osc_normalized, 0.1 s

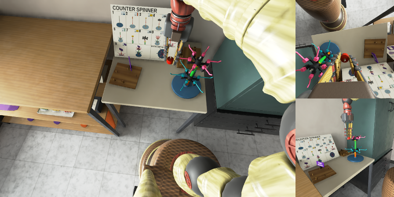R 459 208 271, 0 1 -100, -1 100 1, 28. Base. Camera 33 208 731, 41 10 -91, 24 -97 0

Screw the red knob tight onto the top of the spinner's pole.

[0.050, -0.136, 0.033, 0.000, 0.000, 0.000, 0.99, 0.000, 0.000, 0.000]
